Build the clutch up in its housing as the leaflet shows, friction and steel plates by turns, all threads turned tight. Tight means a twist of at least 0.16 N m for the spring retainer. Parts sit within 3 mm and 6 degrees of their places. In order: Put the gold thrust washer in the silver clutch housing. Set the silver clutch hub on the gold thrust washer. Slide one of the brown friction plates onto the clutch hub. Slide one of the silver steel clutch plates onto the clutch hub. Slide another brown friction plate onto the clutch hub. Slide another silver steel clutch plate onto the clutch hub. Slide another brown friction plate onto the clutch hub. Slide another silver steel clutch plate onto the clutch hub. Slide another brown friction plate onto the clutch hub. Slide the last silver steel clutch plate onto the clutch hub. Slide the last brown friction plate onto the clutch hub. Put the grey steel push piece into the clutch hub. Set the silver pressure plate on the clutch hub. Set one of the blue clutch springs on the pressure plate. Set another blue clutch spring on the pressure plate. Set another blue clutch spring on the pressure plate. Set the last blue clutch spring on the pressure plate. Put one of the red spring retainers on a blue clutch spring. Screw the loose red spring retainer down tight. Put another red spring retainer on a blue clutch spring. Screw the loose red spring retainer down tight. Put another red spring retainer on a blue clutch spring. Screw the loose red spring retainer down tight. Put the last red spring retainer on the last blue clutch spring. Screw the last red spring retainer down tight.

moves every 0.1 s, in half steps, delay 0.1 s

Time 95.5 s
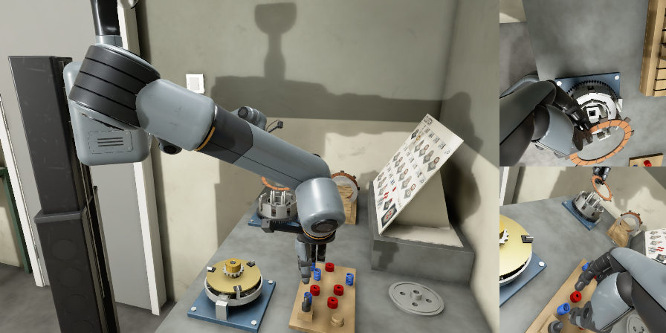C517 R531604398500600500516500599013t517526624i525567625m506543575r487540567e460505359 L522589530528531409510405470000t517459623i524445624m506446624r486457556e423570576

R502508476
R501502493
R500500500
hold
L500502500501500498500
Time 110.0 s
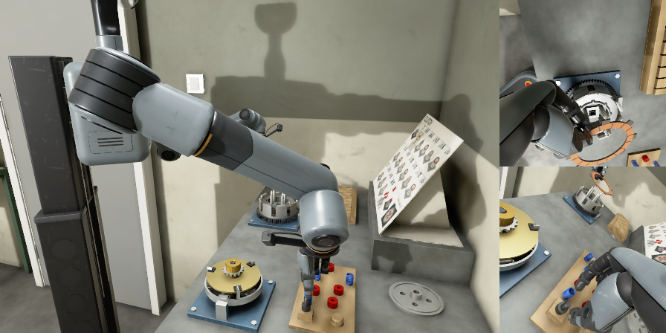C517 R531605395500600500517500599013t517526624i525567625m506543575r487540567e460505359 L522591531527526407509403476000t516461623i524448625m506448625r487458556e422575569

L498514499507500498500
L500530500512500497500
L502542501508500499500
L499548502
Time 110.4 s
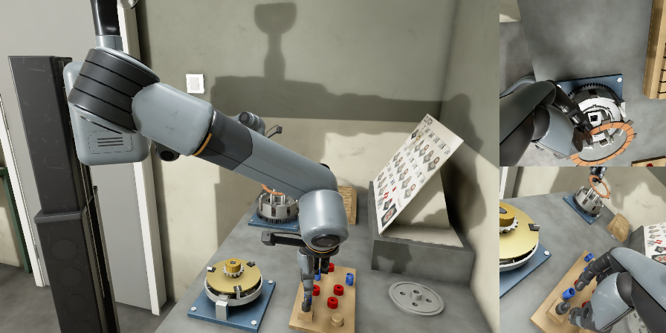C517 R531605395500600500517500599013t517526624i525567625m506543575r487540567e460505359 L521595531528531409508405470000t516461623i524448625m506448625r487458556e421575569

L499542502
L499530502501500498500t504476490i499514494m500511494r500499500
L500516500t501492497i500505498m500504498r500499500
Lt500501500i500499500m500499500r500501500
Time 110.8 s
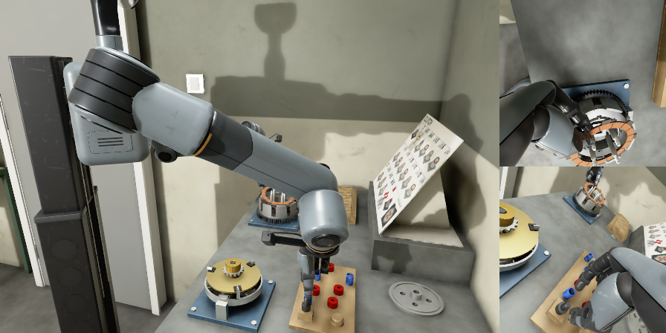C517 R531605395500600500517500599013t517526624i525567625m506543575r487540567e460505359 L521603531528531409507405470000t516461623i524448625m506448625r486457556e420576568

Lt500501500i500499500m500499500r500501500
L500500500t500501500i500498500m500498500
Lt500501500i500498500m500498500
Lt500505500i501493500m500494500r500500502
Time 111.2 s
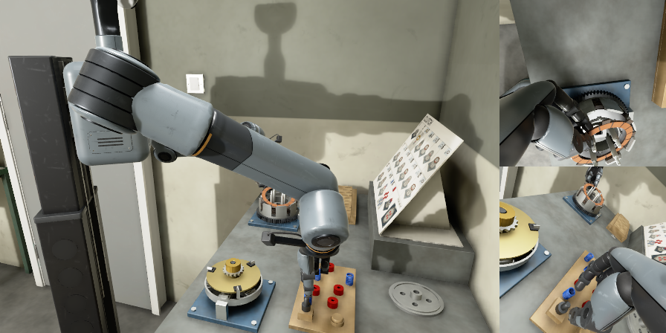C517 R531605395500600500517500599013t517526624i525567625m506543575r487540567e460505359 L521604531528531409507405469002t516464624i524445625m506445625r487458556e419576568

Lt500506500m500494500r500501505
Lt501503500r500501507
Li500498499m500496500r500502506
R500504500 Lr500501505
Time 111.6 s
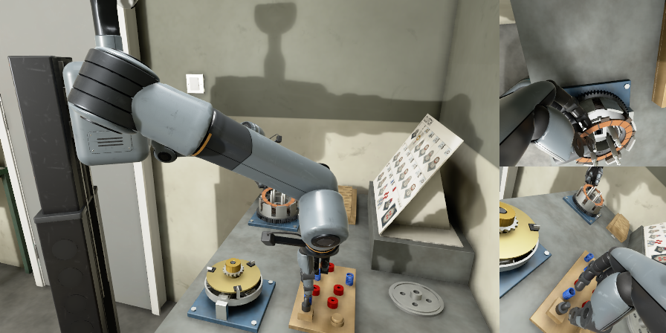C517 R531605395500600500517500599013t517526624i525567625m506543575r487540567e460505359 L521603531528531409507405469012t516468624i525439625m506440625r487459562e419576568

R502518501 Lm500497500
R503534500t500504500i500497500
R503540500t500506500i500494500 Lr500500501
R503534500t500506500
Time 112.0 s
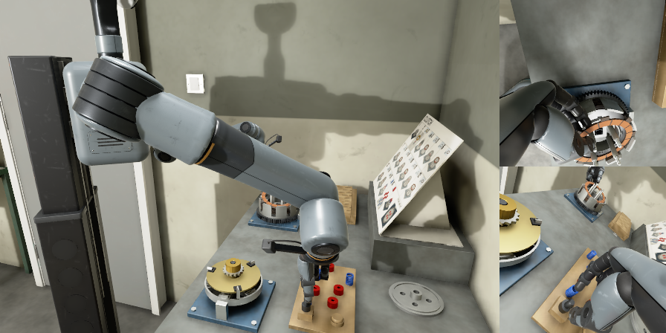C517 R531610395500600500517500599010t517527624i525565625m506543575r487540567e461508359 L521603531528531409507405469013t517468624i525439624m506439624r487460566e419576568

R500520500t500505500i500494500
R500508500t500505500i500494500 Lm500498501
Rt500505500i500494500
Rt500505500i500493500
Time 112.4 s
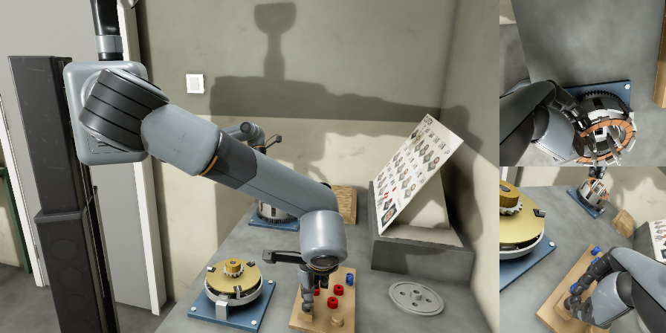C517 R531614395500600500517500599000t517534624i524558626m506543575r487540567e463511359 L521603531528531409507405469013t517468624i525439624m506438624r487460566e419576568

Rt500503499i500496498 Lm500499501
Rt501507497i500492496m500500498r500500498
Rt502512495i499488494m500500497r500500497 L500500503
R500492500m500500497 L495494516
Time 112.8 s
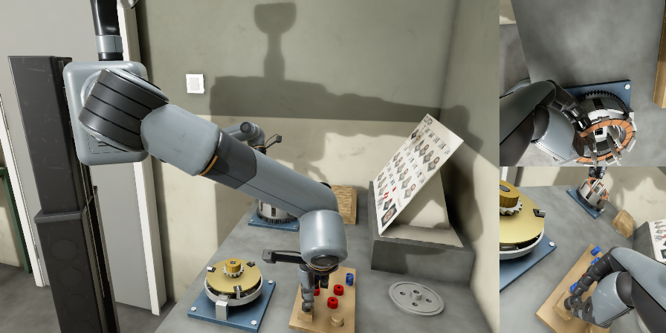C517 R531614395500600500517500599000t516535623i524556625m506543574r487540566e462511359 L521603531528531409507405469013t517468624i525438624m506438625r487460566e419576568

R500480500m500500497r500500497 L491488534
R500464500t503511497m500500497r500500497 L491478549507510495500m500501499
R499454504m500500497r500500497 L494472556512522489500
R498446522500502500500m500500497r500500497 L507468552521536481500
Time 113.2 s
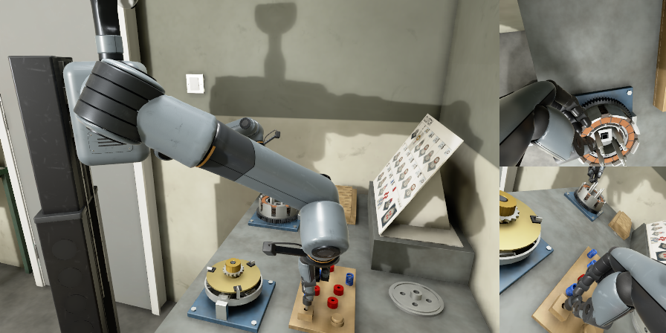C517 R531607395500600500517500598000t515536623i524556625m506543569r487540562e461507359 L520599540522535409501406465013t517468624i525438624m506438624r487460566e419573573

R498442544500504500500 L520466539528548471500
R498448580502506501500t504511497m500500497r500501497 L525464533532554469500
R496458612502508501500 L525464533533556468500
R493464627500510500500 L525464533533556468500
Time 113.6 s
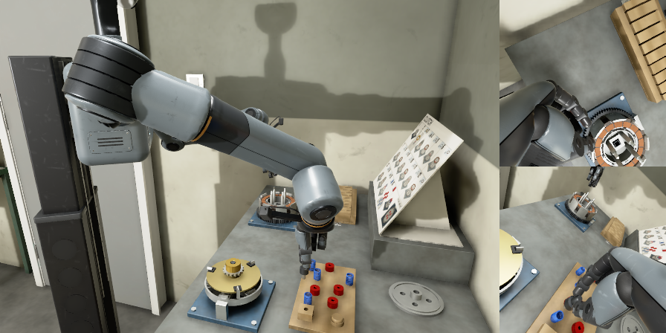C517 R531597408500600500521500598000t515536623i524556625m506544566r487541559e459502359 L523593548500550413470418452013t517468624i525438624m506439624r487460566e424567579

R493464630500512500500m500501498r500501498e519502508 L522466533532556469500
R492466632500512500500 L521468532531556468500
R495470632501510498500 L522470530532556467500
R492478632503510500500 L522472527533554468500
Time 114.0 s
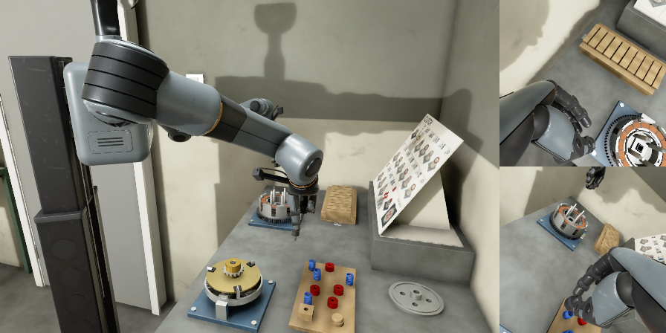C517 R530590436500600499528501596000t516536623i524556625m506544564r487542557e463503360 L527587555482571432432441456013t517468624i525438624m506439624r487460566e430560584

R494482633503512500500 L520474529533554468500
R494490633501512498500 L518478529533556468500
R494496633500512500500 L518480529531556468500
R494504633500512500500e569576565 L518480529531556468500
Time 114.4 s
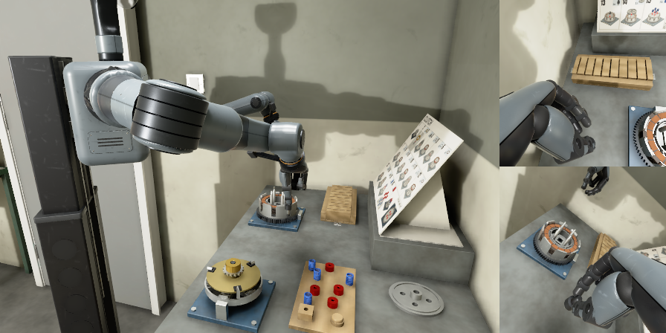C517 R528587465500600500536500593000t516536623i524556625m506544564r487542556e475514366 L532583562479590462407470479013t517468624i525438624m506439624r487460566e432554589

R497510633501512498500e566574578 L516482528532556469500
R497516633501512498500e562572593 L514484527532554469500
R495518632500512500500 L513486526528548471500
R494518626500512500500 L509490520520536478500
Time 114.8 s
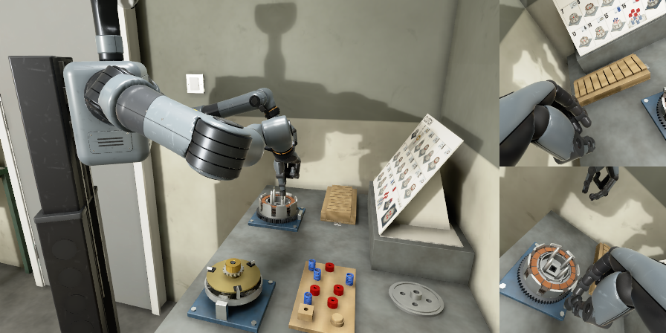C517 R527589498499600500544500590000t516536623i524556625m506544564r487542556e493534389 L536579570494600493402495519013t517468624i525438624m506439624r487460566e429549593

R494520613500512500500 L504494514514524486500
R496524582501508498500 L502498507508512493500
R498526544501504498500
R500518516 L500498497
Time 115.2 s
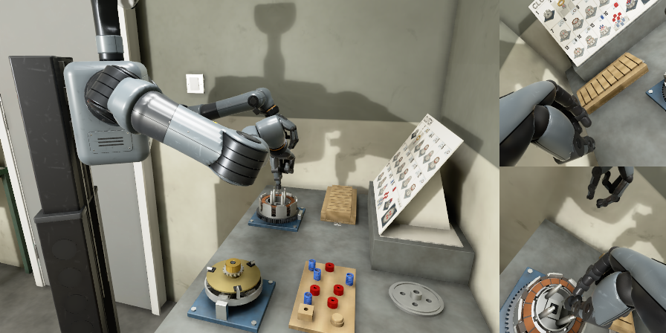C517 R526593516500600500549500587000t516536623i524556625m506544564r487542556e497541404 L537578573500600500405500530013t517468624i525438624m506439624r487460566e428548593

hold
Rt505511497r500501500
hold
hold
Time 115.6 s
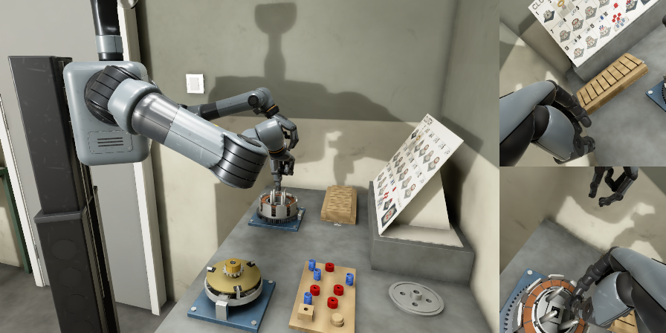C517 R526594517500600501550500587000t516536623i524556625m506544564r486542556e497542406 L537578572500600500405500530013t517468624i525438624m506439624r487460566e428548593

hold
R500522500
R500544500
R500550500
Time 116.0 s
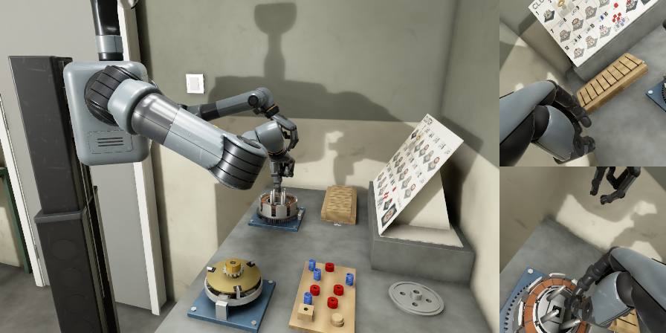C517 R526598517500600500550500587000t517535623i524556625m506544564r486543556e496543407 L537578572500600500404500530013t517468624i525438624m506439624r487460566e428548593

R500542500t503509498i499491497
R500526500t501503499i500497499
Rt500499500i500501500
R500502500t500498500
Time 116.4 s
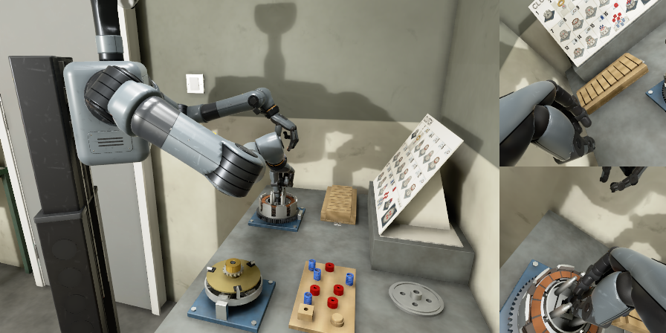C517 R526605517500600500550500587000t517535624i524557625m506544564r486543556e495547408 L537578572500600500404500530013t517468624i525438624m506439624r487460566e428548593

R500500500t500498500i500501500
Rt500498500i500502500
Rt500496500i500505500m500500502r500499502
Rm500499506r500499505
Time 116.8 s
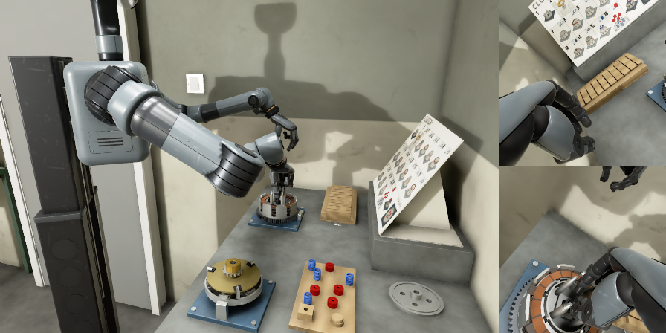C517 R526605517500600501550500587003t516532624i525559625m506544564r486543556e494548408 L537578572500600500404500530013t517468624i525438624m506439624r487460566e428548593

Rm500499507r500497506
R500496500m500499507r500498506
R500474500m500500505r500499505
R500450500r500500504
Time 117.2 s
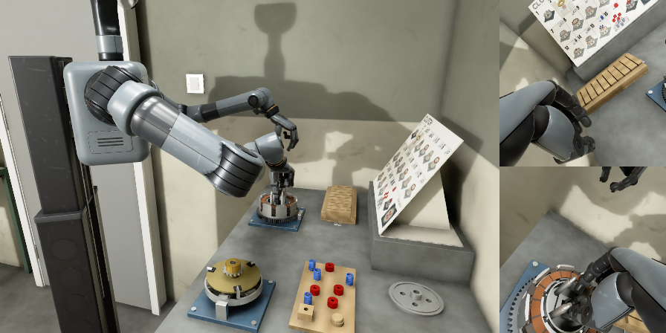C517 R526604517500600501550500587007t516529624i525563625m506543572r487540563e494548408 L537578572500600500404500530013t517468624i525438624m506439624r487460566e428548593

R498444499m500501502e515468497
R498450499
R500470500
hold
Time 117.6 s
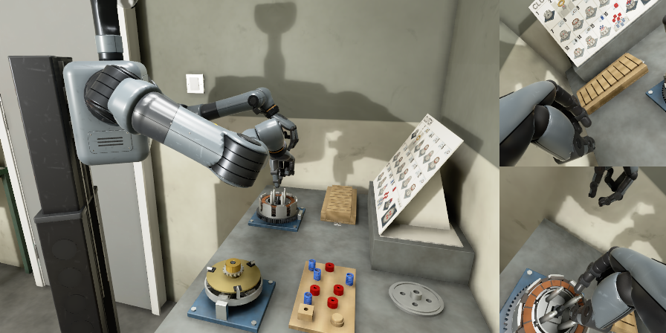C517 R526593517500600501550499587008t516529624i525563625m506544575r487540566e497542406 L537578572500600500404500530013t517468624i525438624m506439624r487460566e428548593

hold
hold
Rt500499500i500503500m500500501
Rt500490502i501513503m500501512
Rt500475502i503528502m500513533
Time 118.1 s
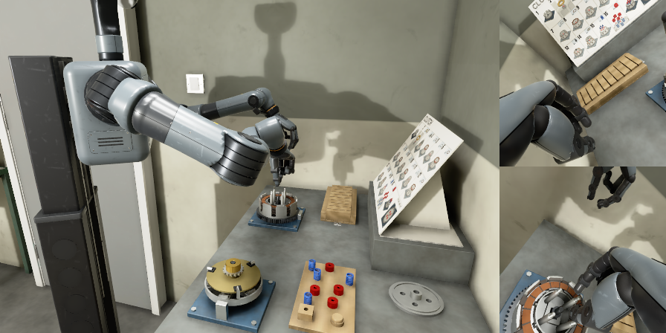C517 R526593517500600501550500587008t516529624i525563625m506544575r487540566e497541406 L537578572500600500404500530013t517468624i525438624m506439624r487460566e428548593

Rt501466500i503533500m500544546
Rt501468497i503529496m500557536
Ri502517496m500543516
Rm500524501
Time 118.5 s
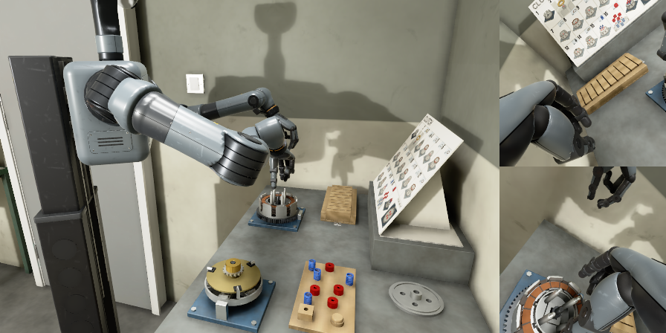C517 R526593517500600501550500587077t517496625i528598626m506581623r487540566e497541406 L537578572500600500404500530013t517468624i525438624m506439624r487460566e428548593

Rm500511499
hold
R498494499
R498482499
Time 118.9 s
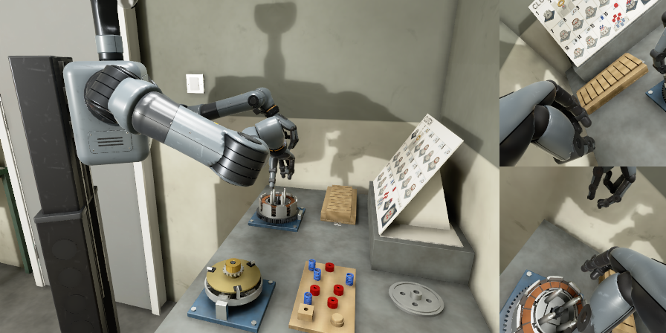C517 R526593517500600501550500587096t517488622i529606623m506606625r487540566e497542406 L537578572500600500404500530013t517468624i525438624m506439624r487460566e428548593

R502466488498502499500t500505501i499490501m500494500
R506452469498506499500t500510502i499485501m500489500
R513454436500510500500t500514501i499486501m500488500
R518468397502516501500t499514500i499488500m500488500
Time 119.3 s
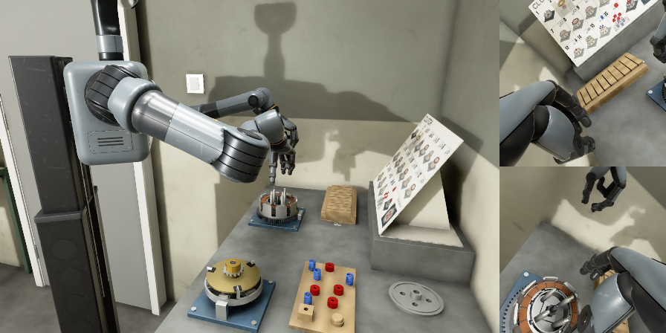C517 R527585512501600500552500585085t517495624i528593625m506599625r487540566e497537400 L537578573500600500404500530013t517468624i525438624m506439624r487460566e428548593

R523478372500520503500t499511500i499488500m500488500
R523480365499520502500t500511500i499489500m500488500e449456398
R525482366500520500500t500514500i499489500m500488500e442442403
R531486368500522500500i500495500m500488500
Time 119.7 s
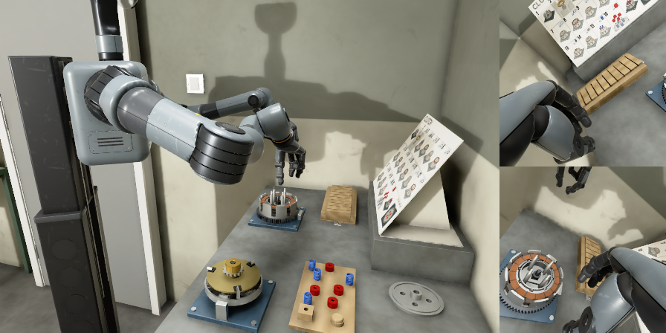C517 R531580489500600501562499578059t517508624i527581625m506586625r487540566e489531383 L537578572500600500405500530013t517468624i525438624m506439624r487460566e428548593

R539492370499522502500t500503500i500496500m500495500
R551498372499522502500t500502500m500496500
R562506378499524502500t500499500m500499500
R573512386497524500500t500505499i500497499m500497499r500500499
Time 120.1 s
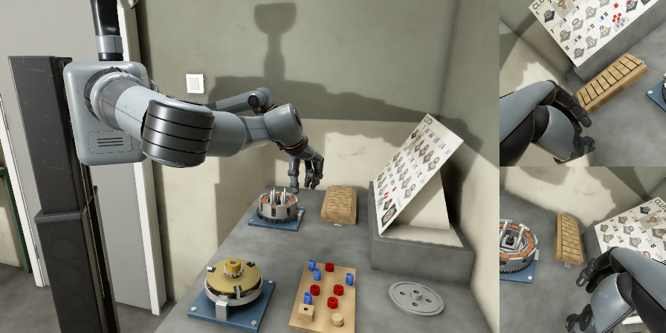C517 R540578461500600501574499567042t517517624i526575625m506576625r487540566e475519367 L537578572500600500405500530013t517468624i525438624m506439624r487460566e428548593

R583520395498522499500t500500499i500499500m500499500r500500501
R593526405500522500500t500504500i500498500m500498500r500500499
R600534413500522500500t500500501i500501500m500500501r500500501e522516515
R605540423498520499500i500501500
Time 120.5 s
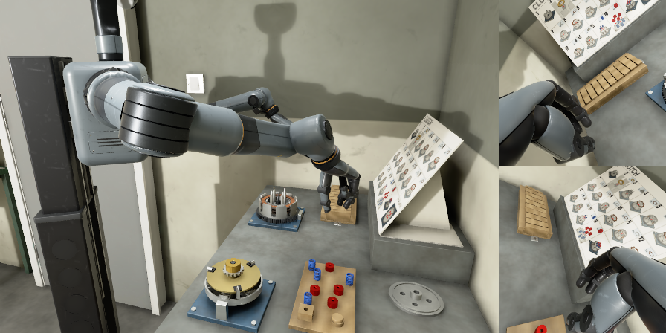C517 R560583435499600500586500552037t517520623i526572625m506573625r487540566e473517365 L537578572500600500404500530013t517468624i525438624m506439624r487460566e428548593

R607542427498520499500m500501500
R607542429500520500500
R605544433500520497500
R600550439500520497500
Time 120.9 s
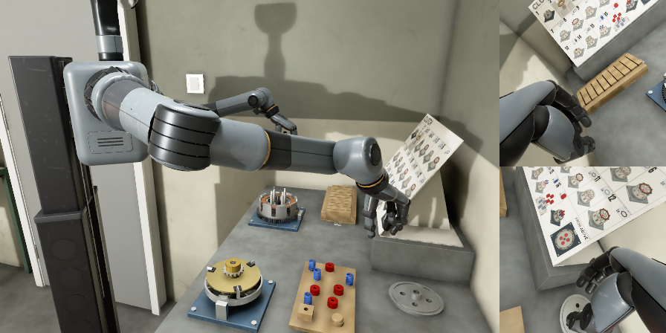C517 R580591421499600501592501540038t517519624i526574625m506574625r487540567e480523371 L537578572500600500404500530013t517468624i525438624m506439624r487460566e428548593

R575560455498514499500
R539570477
R513572493497502498500
R503562500
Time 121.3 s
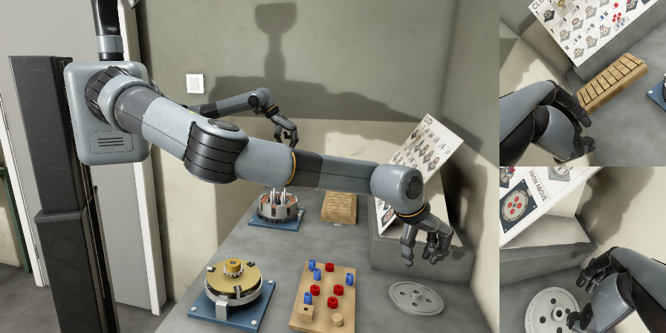C517 R596604411499600501595501531038t517520624i526574625m506574625r487540567e489532383 L537578572500600500404500530013t517468624i525438624m506439624r487460566e428548593

R499542502
R499520502
R500504503
hold
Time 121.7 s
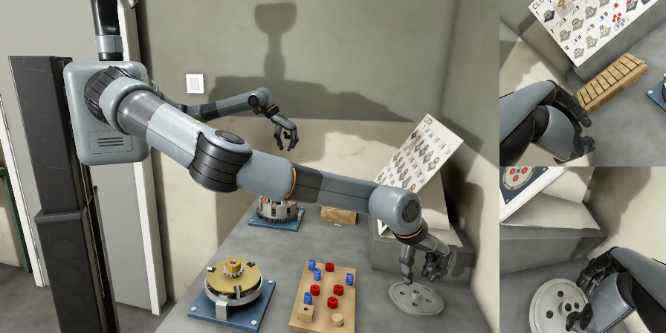C517 R596613410500600500595500530038t517519624i526574625m506574625r487540567e490537387 L537578572500600500404500530013t517468624i525438624m506439624r487460566e428548593

hold
hold
R497520498
R494540498t500504500i500497500m500497500
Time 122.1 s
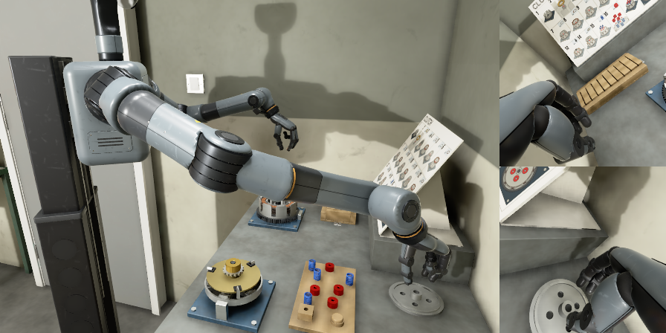C517 R596614411500600500595500530038t517519624i526574625m506574625r487540567e490537387 L537578572500600500404500530013t517468624i525438624m506439624r487460566e428548593

R494546501t500510500i499492500m500491500
R497538500t500513500i499488500m500488500
R498524499t500511500i499489500m500488500
R500510500t501506498i500497499m500497499r500500499
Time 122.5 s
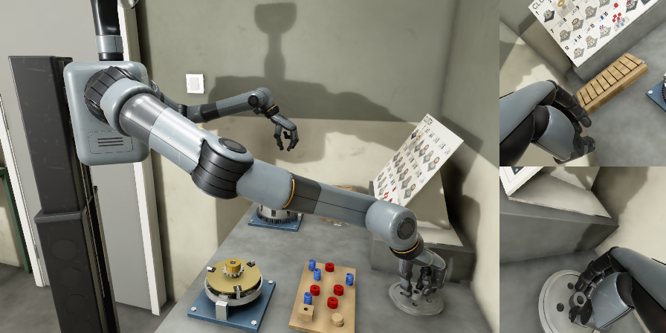C517 R595623410500600500595500530019t517530624i525565625m506565625r487540567e490541390 L537578572500600500404500530013t517468624i525438624m506439624r487460566e428548593

Rt501513495i500495498m500496497r500500497
Rt502522491i499492496m500492495
Ri499490497m500491496r500500497
Rt502520493m500490496r500500497
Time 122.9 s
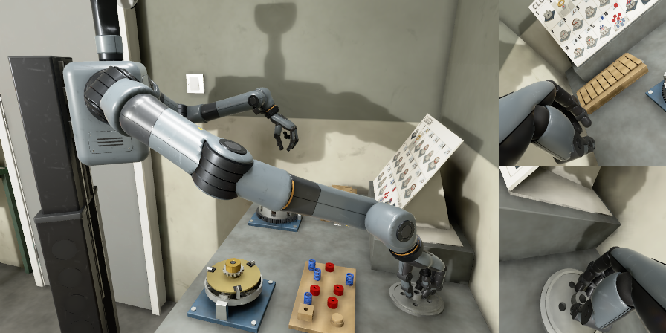C517 R595623410500600500595500530015t517533623i525563624m506564624r487540564e490542391 L537578572500600500404500530013t517468624i525438624m506439624r487460566e428548593

R500498500t501513496i499493498m500493497r500500497
R500490500r500500497
R500480500r500500497e500484487
R500466500
